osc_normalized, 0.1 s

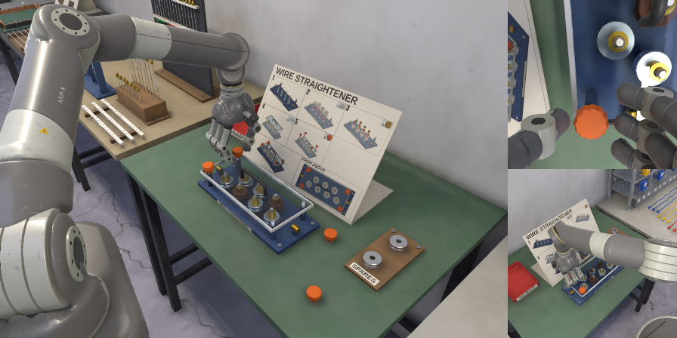R 553 441 94, 0 0 -100, -100 -8 0, 41, tips 0 -33 176, 30 30 178, 0 31 178, -30 30 178. Base. Camera 161 -420 725, 37 71 -60, 88 -48 -4

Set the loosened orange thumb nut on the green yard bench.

[0.002, -0.003, 0.001, 0.001, 0.000, -0.012, 0.47, 0.000, 0.000, 0.000, 0.000, 0.000, 0.000, 0.000, 0.000, 0.000, 0.000, 0.000, 0.000, 0.000, 0.000, 0.000]
